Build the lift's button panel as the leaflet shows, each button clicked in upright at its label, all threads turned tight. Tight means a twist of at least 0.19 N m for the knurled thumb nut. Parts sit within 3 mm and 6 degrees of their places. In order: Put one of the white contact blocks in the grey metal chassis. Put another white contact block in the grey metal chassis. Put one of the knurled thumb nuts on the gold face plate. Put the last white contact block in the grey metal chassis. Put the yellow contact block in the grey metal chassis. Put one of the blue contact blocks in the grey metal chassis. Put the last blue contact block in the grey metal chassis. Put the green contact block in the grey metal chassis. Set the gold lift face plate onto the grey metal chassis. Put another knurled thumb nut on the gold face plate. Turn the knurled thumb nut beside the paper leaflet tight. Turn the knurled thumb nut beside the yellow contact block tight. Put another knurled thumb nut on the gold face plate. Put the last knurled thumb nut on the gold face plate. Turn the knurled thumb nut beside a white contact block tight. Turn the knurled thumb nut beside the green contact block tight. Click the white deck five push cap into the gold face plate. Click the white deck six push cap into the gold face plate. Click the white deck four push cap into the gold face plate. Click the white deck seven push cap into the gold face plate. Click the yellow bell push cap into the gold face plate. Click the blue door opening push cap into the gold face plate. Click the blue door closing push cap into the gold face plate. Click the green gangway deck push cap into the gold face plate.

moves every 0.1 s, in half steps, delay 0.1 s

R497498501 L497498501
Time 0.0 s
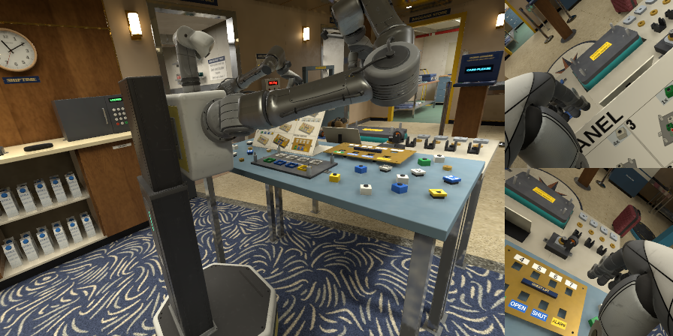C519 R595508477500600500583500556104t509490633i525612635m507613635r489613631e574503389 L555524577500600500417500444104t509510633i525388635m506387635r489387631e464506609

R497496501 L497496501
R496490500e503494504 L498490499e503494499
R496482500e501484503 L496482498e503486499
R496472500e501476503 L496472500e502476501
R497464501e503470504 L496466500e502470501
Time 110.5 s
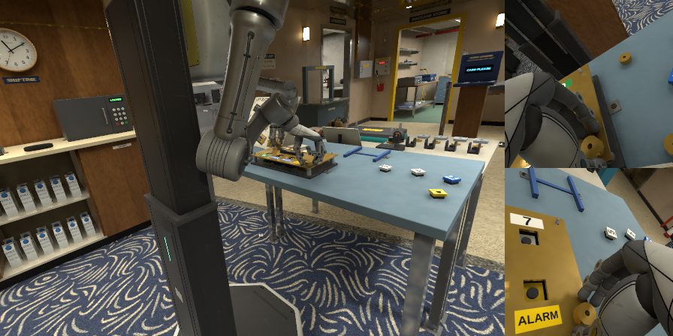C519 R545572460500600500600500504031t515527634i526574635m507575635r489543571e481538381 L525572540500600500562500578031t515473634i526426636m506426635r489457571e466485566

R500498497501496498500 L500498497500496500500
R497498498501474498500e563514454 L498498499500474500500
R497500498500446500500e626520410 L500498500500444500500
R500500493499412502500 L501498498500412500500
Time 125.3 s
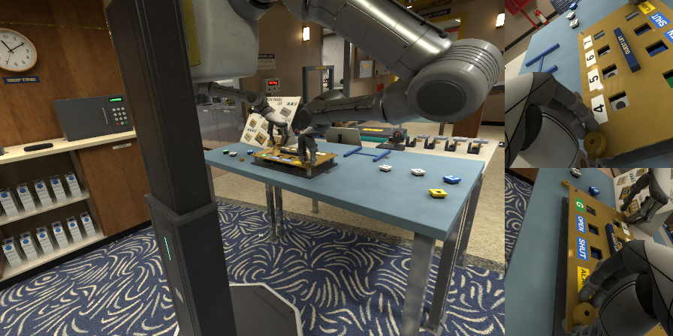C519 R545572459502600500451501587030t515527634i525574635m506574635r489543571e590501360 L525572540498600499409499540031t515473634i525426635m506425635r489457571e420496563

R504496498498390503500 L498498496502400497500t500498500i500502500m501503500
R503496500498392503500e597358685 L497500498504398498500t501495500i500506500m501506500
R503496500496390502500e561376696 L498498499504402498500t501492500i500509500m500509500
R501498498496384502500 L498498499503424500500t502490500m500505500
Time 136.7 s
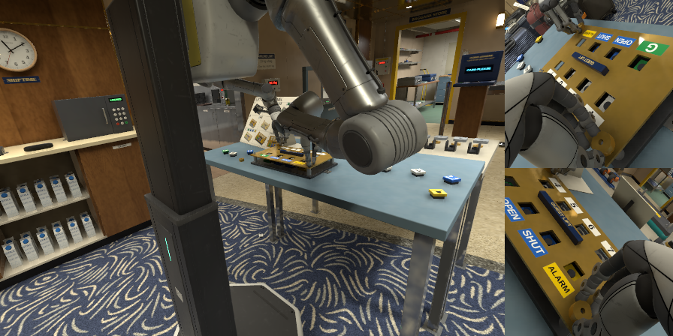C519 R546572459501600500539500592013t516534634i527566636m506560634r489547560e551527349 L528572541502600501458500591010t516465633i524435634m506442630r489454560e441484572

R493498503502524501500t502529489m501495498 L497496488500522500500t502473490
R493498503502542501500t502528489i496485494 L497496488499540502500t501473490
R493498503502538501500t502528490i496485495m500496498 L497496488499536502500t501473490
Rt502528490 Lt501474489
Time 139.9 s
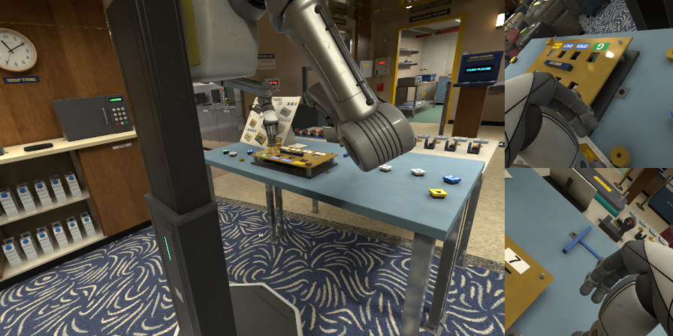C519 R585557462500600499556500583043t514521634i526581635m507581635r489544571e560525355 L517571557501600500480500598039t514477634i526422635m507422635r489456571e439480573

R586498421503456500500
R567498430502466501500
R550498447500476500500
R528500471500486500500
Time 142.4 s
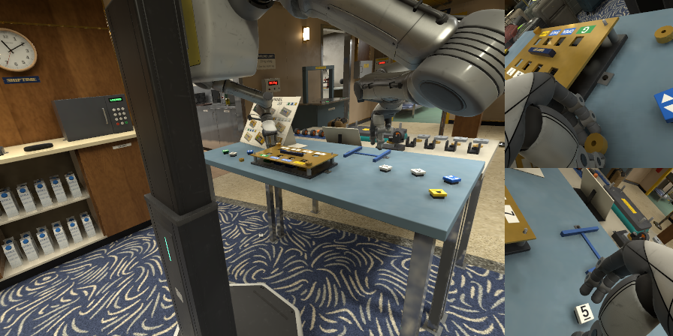C519 R600557447500600500530500595043t514521634i526581635m507581635r489544571e573502337 L515583558500600500479500598017t516466634i526431635m507435635r489456570e441486570

L498494499t501487496i498508498m500506497r500500497
L498470499t501487496r500500497
L502444494500498500500t501487496r500500497
L516416477500496500500t501487496r500500497
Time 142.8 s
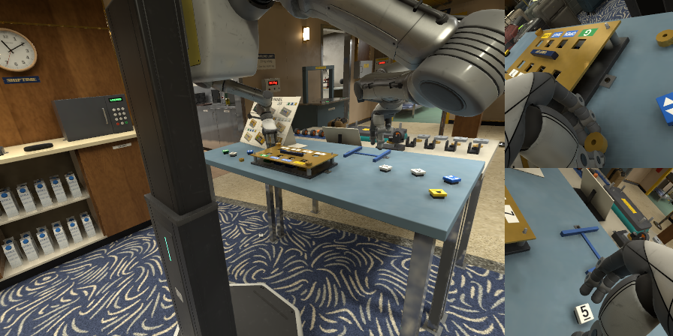C519 R600557447500600500530500595043t514521634i526581635m507581635r489544571e573502337 L515580558500600500479500598016t516465634i525431635m507435635r489456566e440485571

L537406455500492500500t501487496r500499497
L559420431500486500500t501485495i499509497m499507497r500499497e523468512
L574448410499480502500t501482494i499510497m499508497r500499497e544488504
L585472398499478502500t502480494i499511497r500499498e558510495
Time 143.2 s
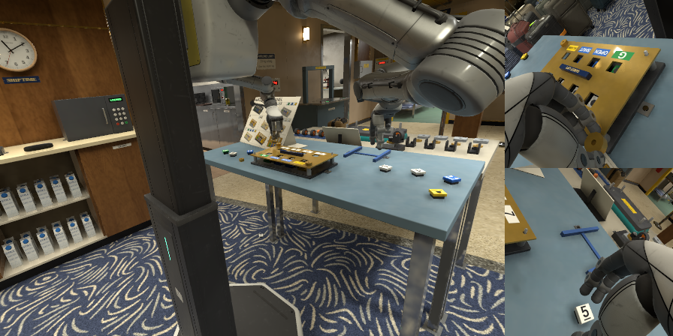C519 R600557447501600500530500595043t514521634i526581635m507581635r489544571e573502337 L526563545500600501469499595016t516465634i526432635m506435634r489455562e442477574

L589486396498478499500t501480494e565522488
L589494396500478497500t501481493r500499499
L586498397500478497500t501481493
L586500397500478497500t501481493i497511496
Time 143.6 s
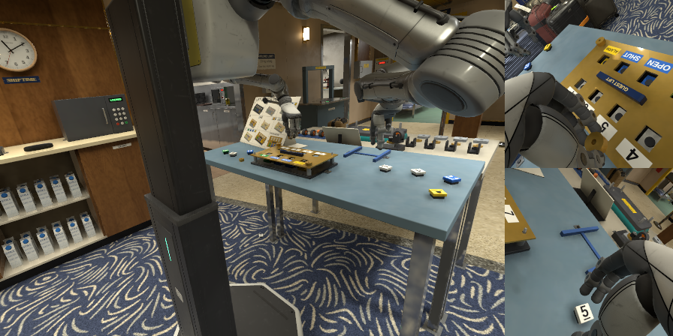C519 R600557447500600500530500595043t514521634i526581635m507581635r489544571e573502337 L542561526499600500456499590015t516465634i527431636m506435635r489454560e452480572

L587500395500478497500t501482494
L587500395500478497500t501482494i498512496
L586500397500478497500t501482493
L584500400501478498500t501482493
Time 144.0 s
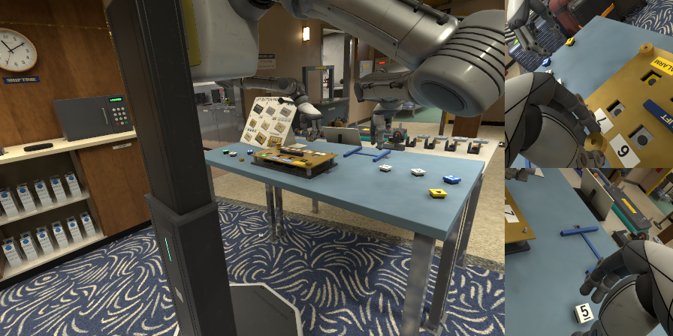C519 R600557447500600500530500595043t514521634i526581635m507581635r489544571e573502337 L560561505499600500443500582015t516465634i526431635m506435635r489454560e468489564

L579502407501480498500t501481493
L561510425500484497500t501482494
L536516452500490497500t501482494
L515514479t501482494
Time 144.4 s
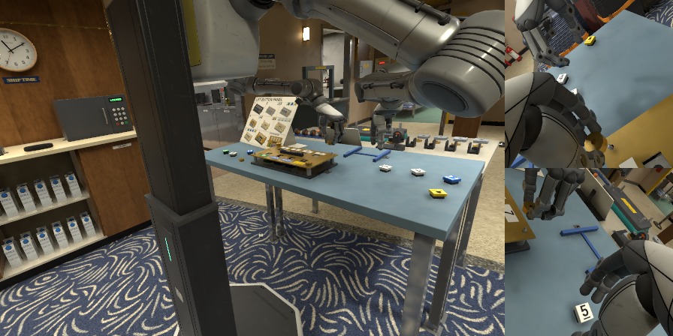C519 R600557447500600500530500595043t514521634i526581635m507581635r489544571e573502337 L575562488499600500433500574015t516465633i526431635m506435635r489454560e483497552

L503506495501498498500t501482494
Lt500485496i498510497m500507498
Lt500488497i498509498m500505498
Lt500488497
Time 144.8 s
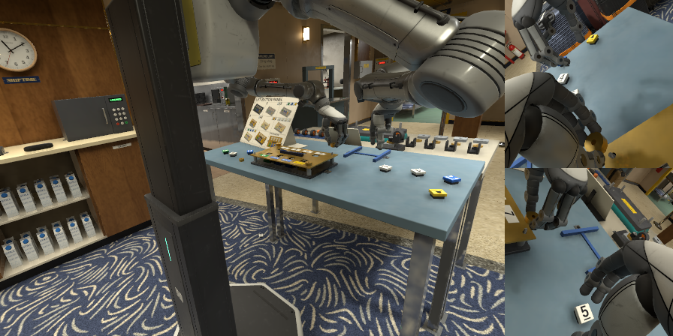C519 R600557447500600500530500595043t514521634i526581635m507581635r489544571e573503337 L576564486500600500432500574016t516465634i526432635m506436635r489454560e485499549

Lt500487496
L496498502t500486496i499508497m500504498
Lt500486496
Lt500486496
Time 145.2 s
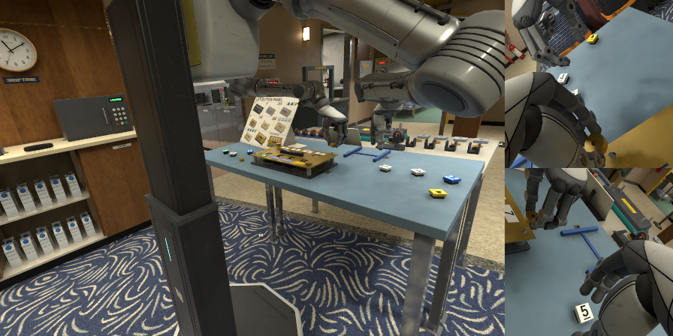C519 R600557447500600500530500595043t514521634i526581635m507581635r489544571e573502337 L576564486500600500432500574016t516466634i526432635m506436635r489454560e485500549

Lt500486496
Lt500486496
L497498500t500486496
L494506501t500486496
L490518503t500487496
L489524502t500487496
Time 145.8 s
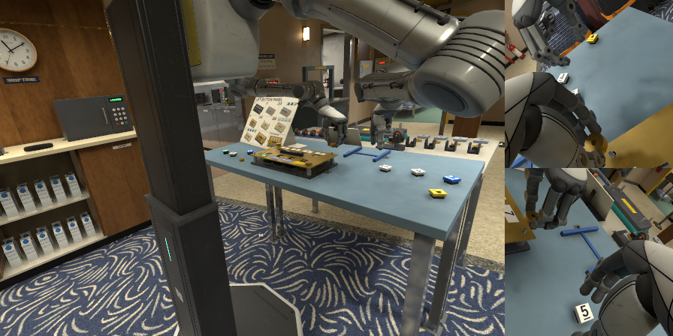C519 R600557447500600500530500595043t514521634i526581635m507581635r489544571e573502337 L576564486500600500432500574016t516466634i526432635m506435635r489454560e485500549

L492520501t500487496
L496512499t500487496
L498508499t500487496
L498506499t500487496
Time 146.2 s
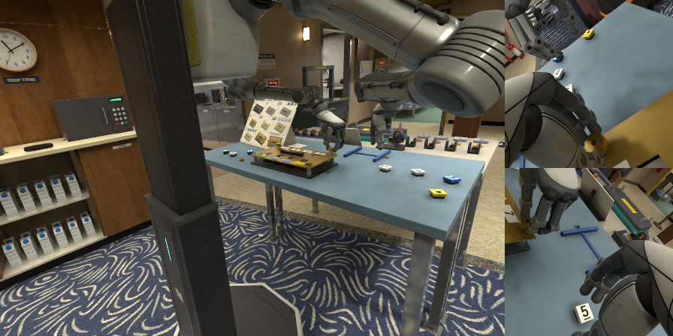C519 R600557447500600500530500595043t514521634i526581635m507581635r489544571e573502337 L575569487500600500432500574016t516466634i526432635m506435635r489454560e483502548

L497506500t499487496
L497504500t499487496
Lt499487496
Lt499487496
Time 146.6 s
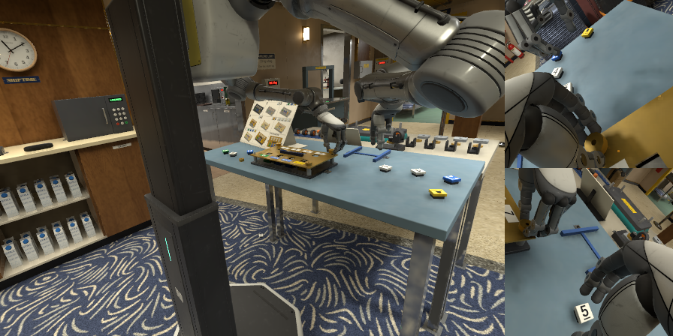C519 R600557447500600500530500595043t514521634i526581635m507581635r489544571e573502337 L575570487500600500432500574016t516466634i526432635m506435635r489454560e483502547

Lt499487496
Lt499487496
L497500500t500493498i499504499m500502499
L497502500t500499500i500501500m500501500
Lt500501500i500499500m500499500
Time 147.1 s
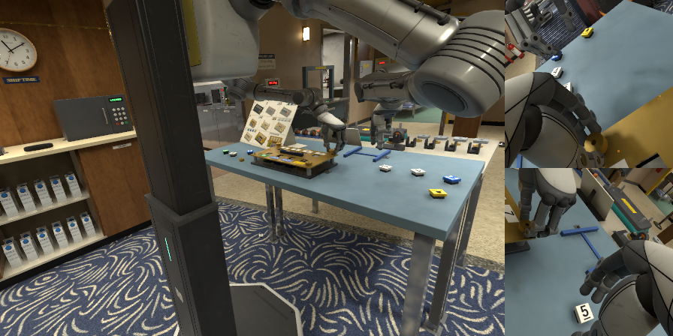C519 R600557447500600500530500595043t514521634i526581635m507581635r489544571e573502337 L575571487500600500432500574016t516466634i526431635m506435635r489454560e483503547

L496500499
Lt500501500i500499500m500499500
Lt500501500i500499500m500499500
Lt499505500i500495500m500495500r500500501
L497498500t499507500i500492500m500489500r500502505
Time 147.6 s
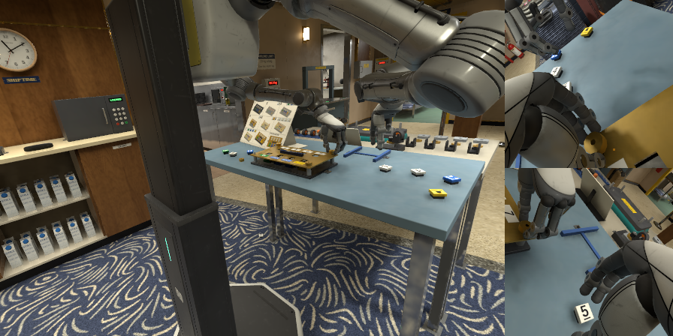C519 R600557447500600500530500595043t514521634i526581635m507581635r489544571e573503337 L575571487500600500432500574023t515469634i526428635m506432635r489454560e483503547

L497484500t499506500i499495500r500501506
L497462500m500495500r500501506
L477452508500494500500r500501506
L440464526500482500500
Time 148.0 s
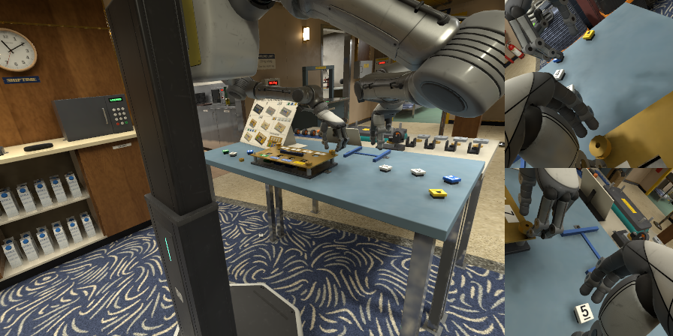C519 R600557447500600500530500595043t514521634i526581635m507581635r489544571e573502337 L575566487500600500432500573036t514475634i525423636m506423635r489455567e483502548

L403482539500472500500t500502500i500499500m500499500r500501503
L386492546500466500500
L379496549500464500500
L379502549500464500500
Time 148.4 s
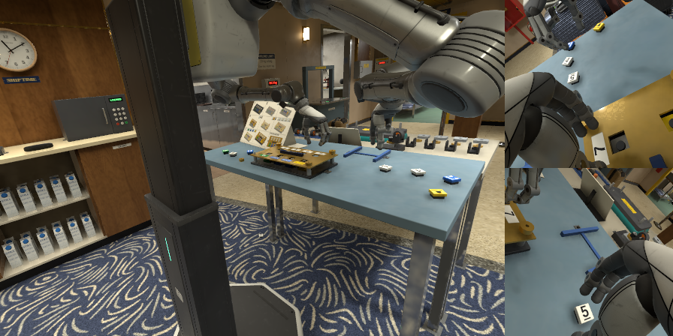C519 R600557447500600500530500595043t514521634i526581635m507581635r489544571e573503337 L556563495500600500419500558038t514476634i525422636m506422635r489457571e465505555

L379502549499464502500
L379502549499462502500
L379502549502462501500
L379502549502464501500
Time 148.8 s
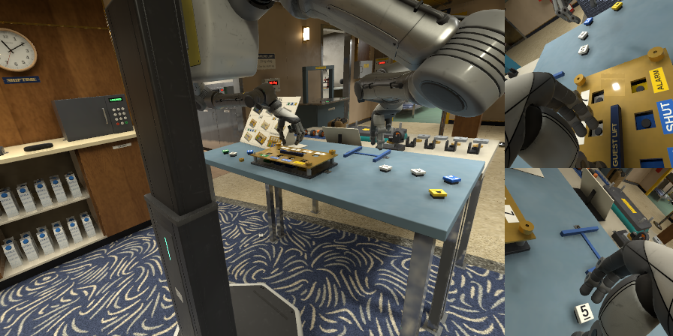C519 R600557447500600500530500595043t514521634i526581635m507581635r489544571e573502337 L529563506501600500405501532038t514477634i525422636m506422635r489457571e427510554

L378502551502464501500e359478481
L378502550500464500500
L379504549500464500500
L379506549500464503500
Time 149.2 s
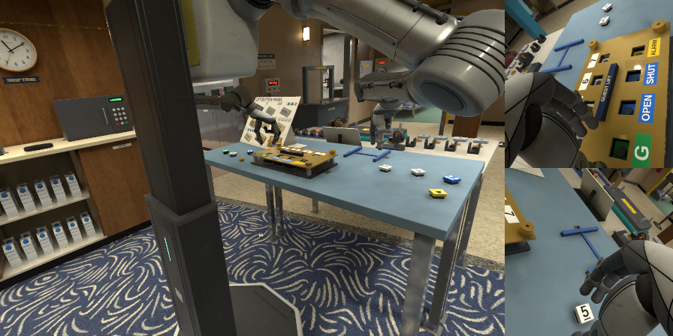C519 R600557447500600500530500595043t514521634i526581635m507581635r489544571e573502337 L508563516501600499401501510038t514477634i525422636m506422635r489457571e405507551

L383512547500464503500
L387520545502466501500
L406530536502472501500
L437538523502480501500
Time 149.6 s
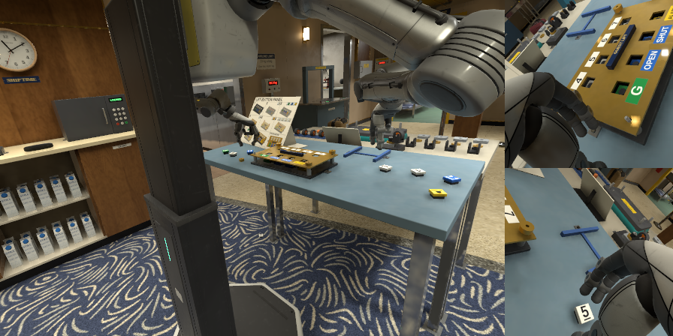C519 R600557447500600500530500595043t514521634i526581635m507581635r489544571e573502337 L486565525500600499401500486038t514477634i525422636m506422635r489457571e379497542

L465534514
L487518505
hold
hold
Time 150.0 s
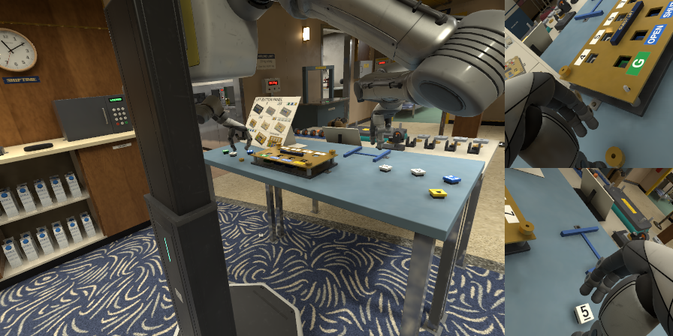C519 R600557447500600500530500595043t514521634i526581635m507581635r489544571e574503338 L480571528500600500402500480038t514477634i525422636m506422635r489457571e372495535

L497500498500498500500
hold
hold
R493500507500480500500t501503500i500496500m500497500 L500526497
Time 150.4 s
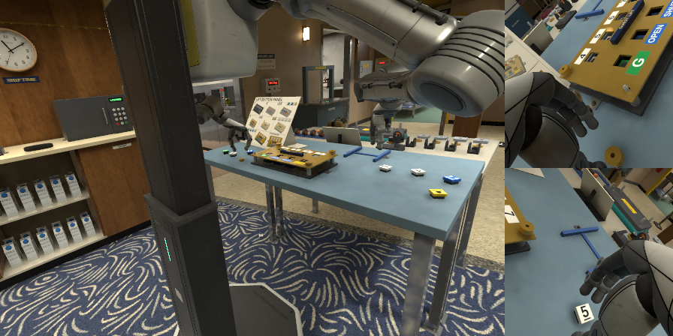C519 R600557447500600500530500595043t514521634i526581635m507581635r489544571e573503338 L479571528500600500402500479038t514477634i525422636m506422635r489457571e371496535

R486502520500458500500t501506499i500498500m500499500 L500554497t500498500i500502500m500501500
R478502534500434500500t501512498i499495499m500496499r500500498 L500562497t501495500i500506500m500505500
R473502542500418500500t500501500i500499500m500498500r500500501 L500550500t501491500i500509500m500508500
R470502545500408500500t500502500i500497500m500498500r500499500e587440574 L500530500t502490500i500510500m500510500
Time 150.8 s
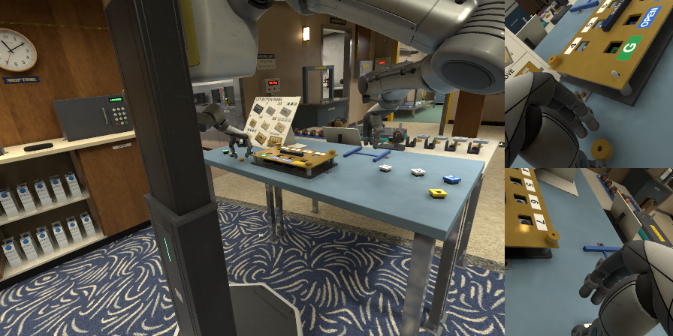C519 R597558452501600500497500600031t515529633i525576635m507577634r489544570e582496341 L479581527500600500402500479031t515473634i525426636m506425635r489457571e372501531

R467502546499404502500t499495501i500501501m500500501r500500501e574460592 Lt502490500i500506500m500511500
R465502549500402503500i500501500e562482606 Lt500501500i500501500m500505500
R465500549500402503500 Lm500505500
R465502549499402502500 Lt501491497i499507498m500503498r500500499
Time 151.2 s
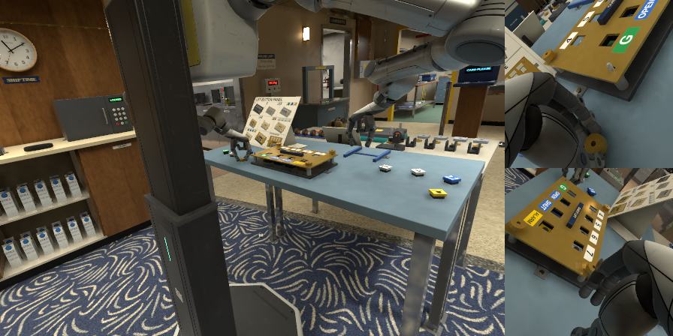C519 R591559462501600500435501576035t514525634i526577635m507577635r489544571e597487358 L480583528500600500402500479019t515469635i526431636m506435636r489457571e373503530

R465502549499400502500 L498494499t502481495i499510497m500505497r500500497
R464504550499400502500 L498472499t502481495
R465504549499402502500 L500444500501498498500t502484496r500500497e497472522
R465504549498402499500 L515412503501488498500t501484495i498510497m500505498r500500497
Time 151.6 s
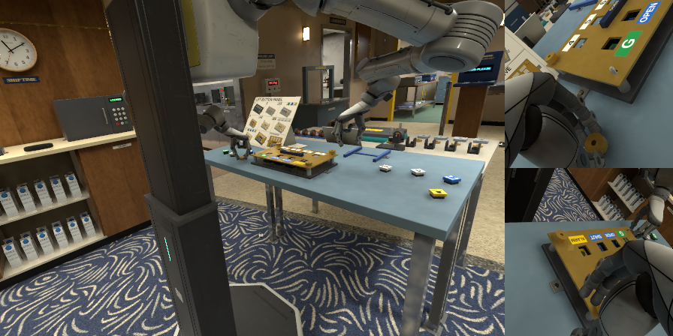C519 R584560472500600501401500517036t514525634i526577635m507577635r489544571e603489383 L480580528500600500402500479016t516466634i526432636m507436635r489457568e373502530

R465504549498402499500 L535398510500472500500t501484495r500500497
R466506547498404499500 L572418519500446500500t502482494i498511496m500506497r500500497
R469508544498408499500 L597450525500422500500t502480493i498513496m500507497r500499497e613636463
R476510534498426499500 L591478503500408500500t502479493m499508497r500499497e639660425
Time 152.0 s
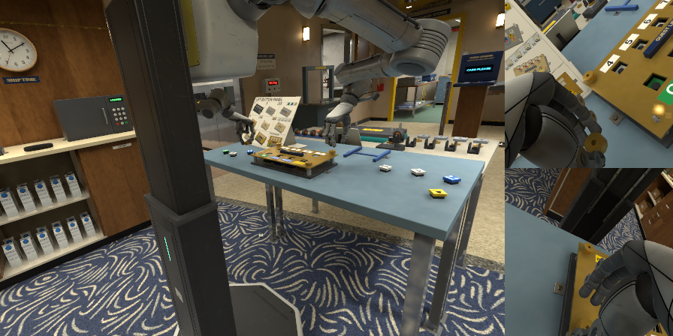C519 R578562482500600501413501452036t514525634i526577635m507577635r489544571e602490411 L490563531500600500411500454015t516466634i526432636m507436635r489457564e377504532

R483510524498446499500 L565490475502404501500t502479493e644648391
R487506511500470500500 L522498432502404501500t502479493r500499498e619622357
L488500403502410501500t502479493i497514496e590592326
L475508408502430501500t502479493r500499499e559560328
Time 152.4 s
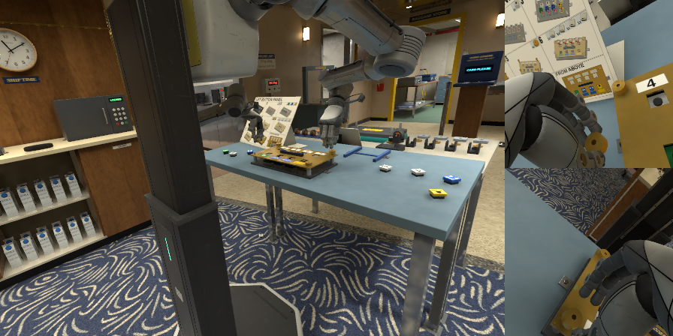C519 R575564487500600500433500425036t514525634i526577635m507577635r489544571e598490426 L499561525501600499459500409015t516465634i527432636m506436635r489455561e402533512

L480516434502454501500t502479493i497514495r500498499e536532364
R500500500 L490514469502478501500t502479493e519512425
L497508490t502479493
Lt502479493
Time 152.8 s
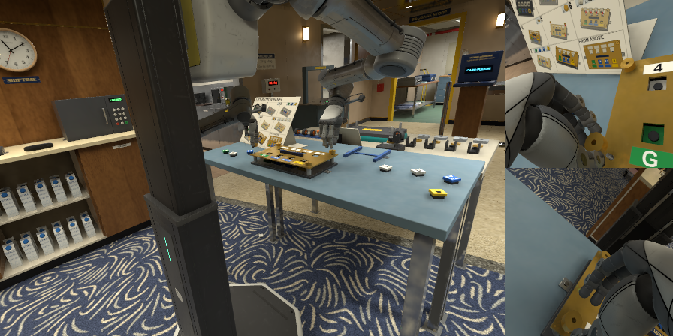C519 R575564486500600501433500426036t514525634i526577635m507577635r489544571e598490426 L496563514501600501487501401015t516466634i526432636m506437635r489453560e409541484

L498500499499500502500t502479493
Lt502479493
Lt502479493
Lt502479493
